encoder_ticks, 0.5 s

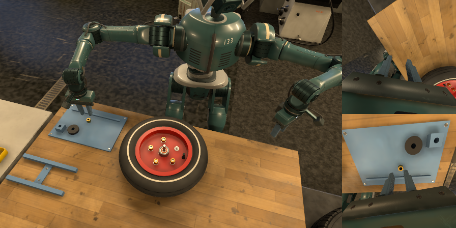R joints 123 101 -125 105 -95 89 6, 321 -524 79, 0 2 -100, -1 -100 -2, 26. L joints 100 61 -88 111 -81 98 90, 418 269 195, 0 -1 -100, 63 -78 1, 39. Torso joints 399. Base. Camera 981 -126 894, -65 -2 -76, -8 100 5
3446,3196,631,3238,963,3063,2122,26,3191,2739,1047,3310,1131,3162,3073,39,399,0,0,2048

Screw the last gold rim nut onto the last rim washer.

3433,3199,625,3233,954,3045,2080,26,3191,2739,1047,3310,1131,3163,3074,39,399,0,0,2048
